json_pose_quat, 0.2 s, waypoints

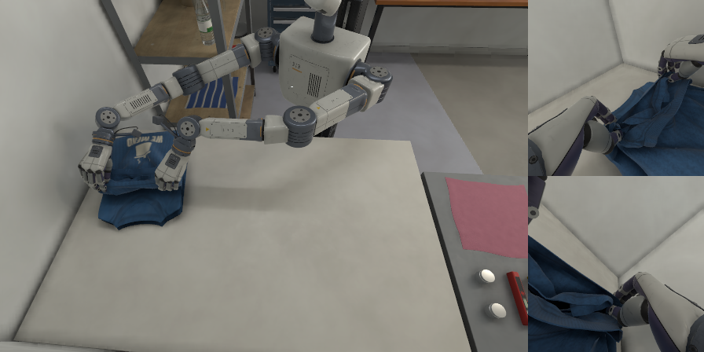R 849 -342 899, 45 11 -88, 74 50 45, 1, tips 19 41 125, 21 57 127, 3 55 127, -13 48 122, -27 49 109. L 718 -190 897, 19 -31 -93, -96 -26 -11, 1, tips 15 -43 122, 16 -59 125, 4 -57 125, -13 -52 122, -28 -54 109. Base. Camera 891 364 1641, -43 -33 -84, -58 81 -2
{"right": {"position": [0.849, -0.342, 0.899], "rotation": [0.175, 0.473, 0.847, 0.165], "gripper": 0.001, "thumb": [0.019, 0.041, 0.125], "index": [0.021, 0.057, 0.127], "middle": [0.003, 0.055, 0.127], "ring": [-0.013, 0.048, 0.122], "little": [-0.027, 0.049, 0.109]}, "left": {"position": [0.718, -0.190, 0.897], "rotation": [0.065, 0.774, -0.605, 0.173], "gripper": 0.001, "thumb": [0.015, -0.043, 0.122], "index": [0.016, -0.059, 0.125], "middle": [0.004, -0.057, 0.125], "ring": [-0.013, -0.052, 0.122], "little": [-0.028, -0.054, 0.109]}, "base": [0.000, 0.000, 0.000]}

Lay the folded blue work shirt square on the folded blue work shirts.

{"right": {"position": [0.861, -0.331, 0.887], "rotation": [0.186, 0.479, 0.841, 0.168], "gripper": 0.000, "thumb": [0.021, 0.080, 0.101], "index": [0.019, 0.031, 0.115], "middle": [0.005, 0.041, 0.120], "ring": [-0.013, 0.048, 0.121]}, "left": {"position": [0.730, -0.179, 0.885], "rotation": [0.057, 0.776, -0.603, 0.174], "gripper": 0.000, "thumb": [0.021, -0.074, 0.104], "index": [0.020, -0.036, 0.115], "middle": [0.005, -0.047, 0.120], "ring": [-0.013, -0.051, 0.122]}}
